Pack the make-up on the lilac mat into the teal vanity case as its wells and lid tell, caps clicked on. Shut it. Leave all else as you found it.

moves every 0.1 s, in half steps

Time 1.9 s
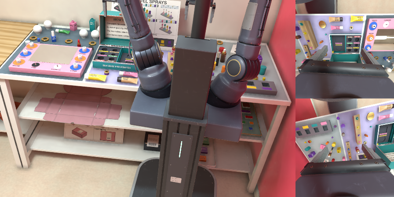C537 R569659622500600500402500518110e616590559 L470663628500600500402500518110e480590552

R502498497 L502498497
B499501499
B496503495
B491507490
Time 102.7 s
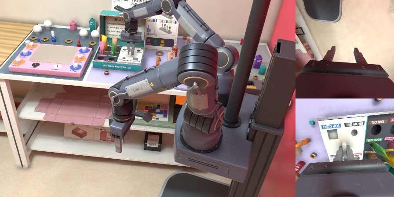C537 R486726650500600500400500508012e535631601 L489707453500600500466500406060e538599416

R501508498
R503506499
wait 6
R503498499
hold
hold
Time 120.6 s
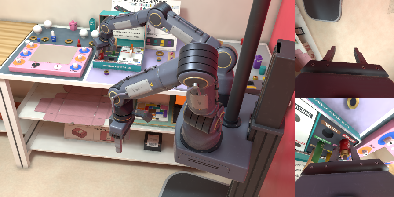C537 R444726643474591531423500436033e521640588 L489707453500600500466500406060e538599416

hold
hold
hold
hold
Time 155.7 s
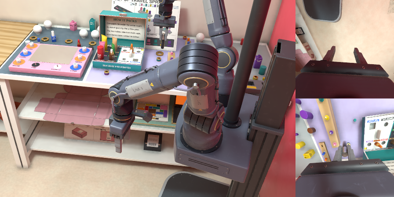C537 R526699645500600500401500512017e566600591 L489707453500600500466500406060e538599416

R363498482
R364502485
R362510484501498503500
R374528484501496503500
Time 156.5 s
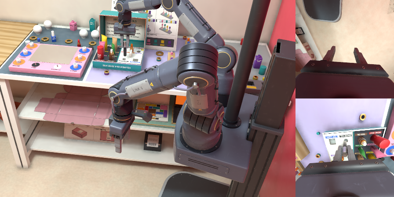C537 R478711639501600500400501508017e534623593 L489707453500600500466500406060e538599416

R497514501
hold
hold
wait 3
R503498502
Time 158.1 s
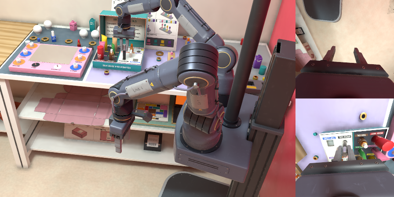C537 R478715639500600500400500508017e533625594 L489707453500600500466500406060e538599416

R500508500
R501508498
R503508499
R503508499
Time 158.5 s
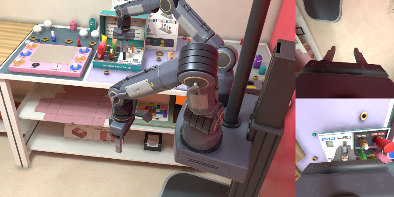C537 R478717639500600500400500508017e533626594 L489707453500600500466500406060e538599416

R503510499
R503510499
R502506501
hold
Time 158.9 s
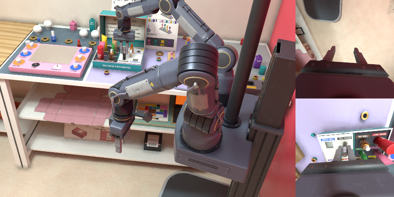C537 R478719639500600500400500508017e532627594 L489707453500600500466500406060e538599416

hold
R501500498502500501514
hold
hold
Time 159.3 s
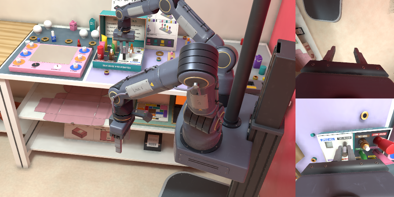C537 R477720639500600500400500508022e532627594 L489707453500600500466500406060e538599416

hold
R503496499
R503480499
R503462499
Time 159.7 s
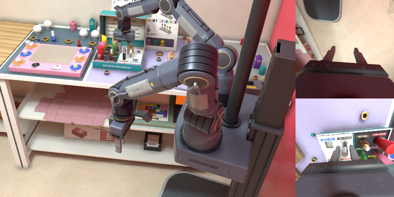C537 R478718639500600500400500508031e533626594 L489707453500600500466500406060e538599416

R506448502
R517446507
R554460523504502501500
R592480541508506498500
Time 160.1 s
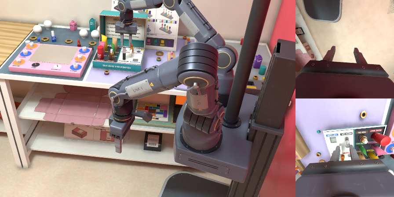C537 R483708642500600502400499509031e538620593 L489707453500600500466500406060e538599416

R615492551511506498500
R626496556513506499500
R626498556513506499500
R626500556511508498500
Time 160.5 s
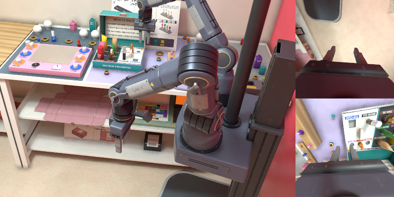C537 R508708653501599510401499514031e550610594 L489707453500600500466500406060e538599416

R626500556511508498500
R624498555511508498500
R623498557513506499500
R627498557514506497500
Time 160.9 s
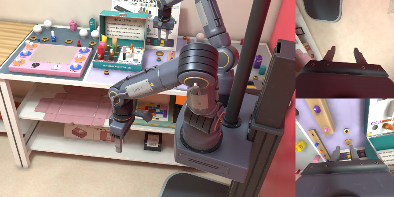C537 R534708665503598519402499519031e562605597 L489707453500600500466500406060e538599416

R629500556512508496500
R622502554512508496500
R621504556512506496500
R626508556512506496500
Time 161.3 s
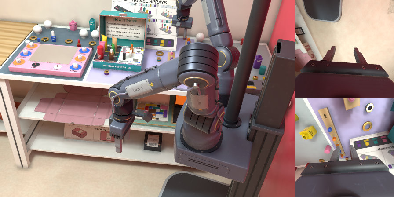C537 R561708677506596527403500524031e571604601 L489707453500600500466500406060e538599416

R624510555511508498500
R624512555511508498500
R627512555512506496500
R625514553512506496500
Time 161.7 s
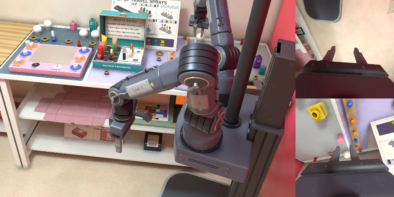C537 R587711689510593534404500529031e579608608 L489707453500600500466500406060e538599416

R627514555514508497500
R624516555512508496500
R624514555512506496500
R627514555512506496500
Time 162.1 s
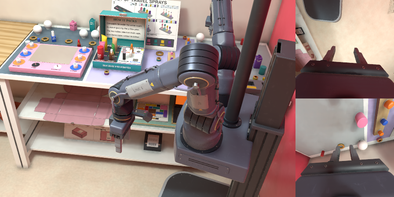C537 R614715701515590542406500534031e589615616 L489707453500600500466500406060e537599416

R625514553512508496500
R625514553512508496500
R625514553513506494500
R624514552513506494500
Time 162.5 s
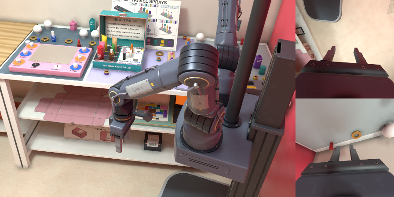C537 R641718713520585548408500538031e603627624 L489707453500600500466500406060e537599416

R616514550512506496500
R602512545509506497500
R568518531507504497500
R537522517
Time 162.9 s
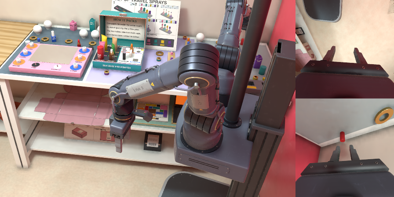C537 R662722722524582553409500542031e615642628 L489707453500600500466500406060e537599416

R510514507503500499500
hold
R498498499
hold
hold
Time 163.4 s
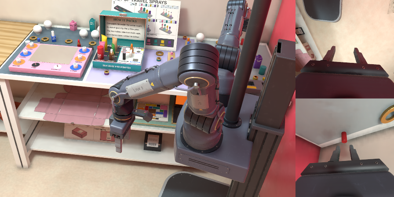C537 R664724723524581553409499542031e616645629 L489707453500600500466500406060e537599416

hold
hold
R497496498
hold
hold
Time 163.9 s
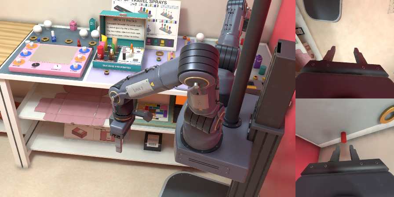C537 R663724723524581553409499542031e615645629 L489707453500600500466500406060e537599416

R499498497
hold
R503506499
R507522504501502498500
R509536508
R504540508
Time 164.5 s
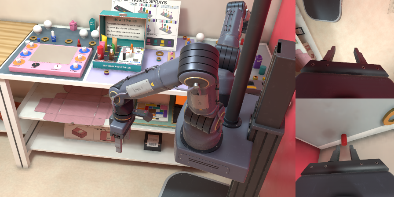C537 R664729725525581553410500543031e616649630 L489707453500600500466500406060e537599416

R505538503
R503532502500500500500
R503520499
R501508498
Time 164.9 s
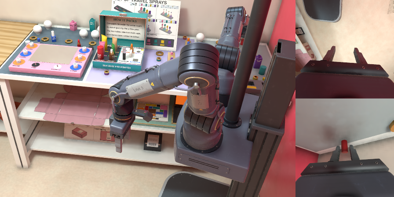C537 R665736726525581553410500543031e617656631 L489707453500600500466500406060e537599416

hold
hold
R501496498500500500470
hold
hold
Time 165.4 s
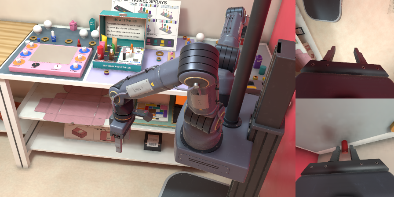C537 R665736726525581553410500543031e617656631 L489707453500600500466500406060e537599416

R499498497
hold
hold
R499496497
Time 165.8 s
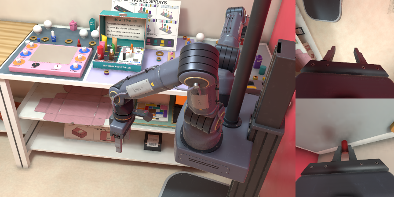C537 R665736725525581553410500543020e617656631 L489707453500600500466500406060e537599416

R498480496
R488464492500498500500
R458460473500492500500
R426470449500484500500
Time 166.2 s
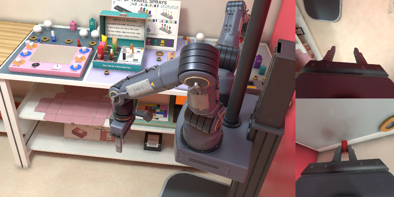C537 R659730722523581554408500539020e615647630 L489707453500600500466500406060e537599416

R401472433500480500500
R392474424497478501500
R387476424497478501500
R390478423500478500500
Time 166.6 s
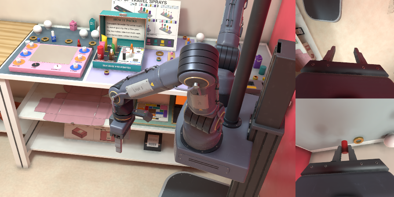C537 R636725707515581557403501525020e610625621 L489707453500600500466500406060e537599416

R388476422500476500500
R388476422499476502500
R390478423499478502500
R390478423499478502500
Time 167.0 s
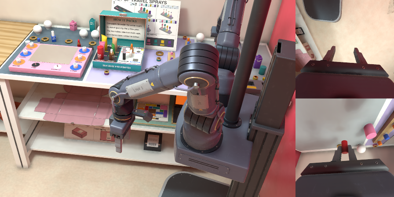C537 R612720690505581559400500508020e607611611 L489707453500600500466500406060e537599416

R387476424498478499500
R391476426498478499500
R392476424499478502500
R390476423499478502500
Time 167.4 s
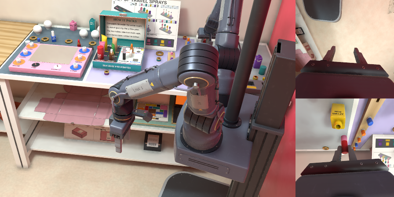C537 R589715674495581559400500492020e599602601 L489707453500600500466500406060e537599416

R390476423499478502500
R390476423500478500500e472472455
R392478424500478500500
R392478424500478500500
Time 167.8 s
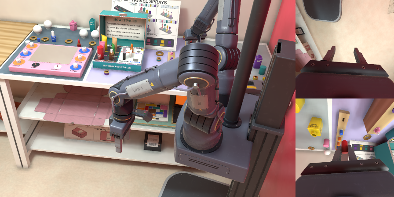C537 R566710658486581557403501476020e592595591 L489707453500600500466500406060e537599416

R389476425499476502500
R387474424499476502500
R387474424500478500500
R387476421500478500500
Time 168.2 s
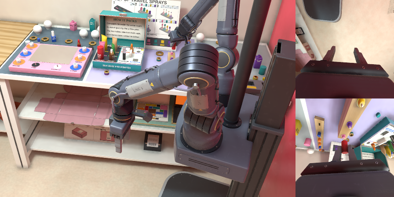C537 R542705642477581554408501460020e590592585 L489707453500600500466500406060e537599416

R392476424499478502500
R391476421499476502500
R391476421500476500500
R392476424500478500500
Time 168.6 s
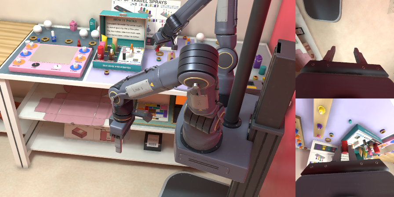C537 R519700626469581549416501446020e585592583 L489707453500600500466500406060e537599416

R399476429499480502500
R407480434499480502500
R435496453499486502500
R465512473500492500500
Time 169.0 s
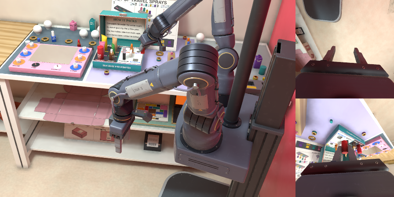C537 R501698614463581545423500436020e577593582 L489707453500600500466500406060e537599416

R488512490
hold
hold
hold
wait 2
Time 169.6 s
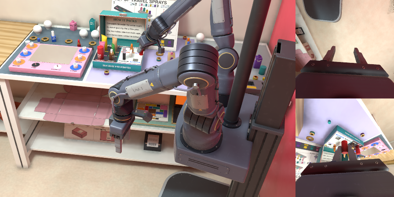C537 R500700613463581545424500436020e574593582 L489707453500600500466500406060e538599416

R505500503
hold
hold
hold
B500500499
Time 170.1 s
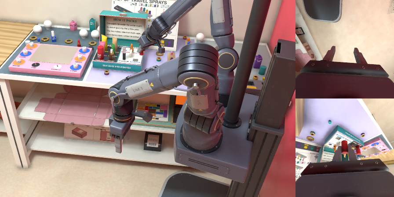C537 R501700614463581545424500436020e574593582 L489707453500600500466500406060e538599416

B503503495
B506507487
B511511479
B515515471
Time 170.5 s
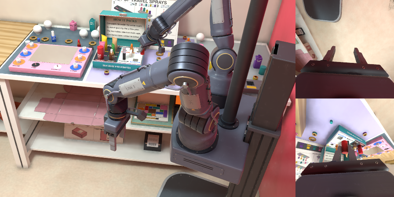C537 R502700615465581546421500439020e574593581 L483707455500600500462500408060e531599416

B519519464
B522523457
B526526449
B530529443
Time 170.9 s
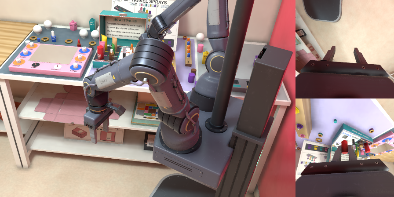C537 R506700620471581551413500451020e572593576 L465707464500600500449500414060e509599419

B534532437
B536534432
B538536428
B540538425
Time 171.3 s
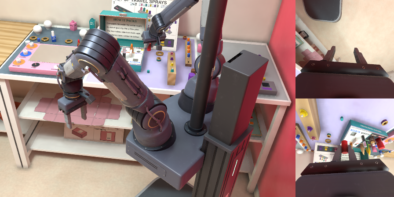C537 R512700627482581556405500469020e568593571 L440707483500600500433500426060e476599428

B543540419
B544540418
B545541417
B545542417
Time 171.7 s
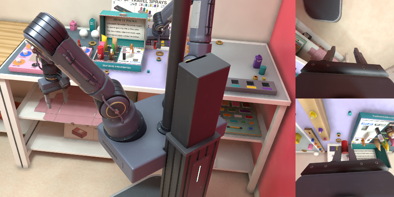C537 R521700633497581558400500494020e562593565 L416707511500600500417500445060e438599449

B546543414
B544541418
B543540419
B542539421
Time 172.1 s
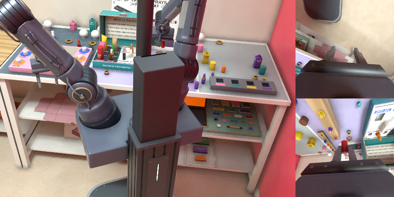C537 R531700637511581557402500518020e554593560 L400707544500600500406500467060e405599479

R504500498 B541538422
B540537426
B537535431
B532532438
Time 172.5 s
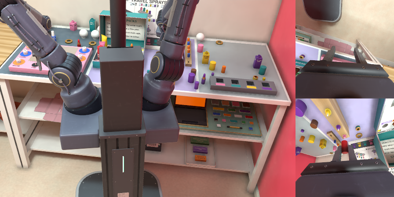C537 R541700638523581554408501539020e547593558 L392707575500600500401500488060e384599511

B530529442
B526525450
B524523455
B519519463
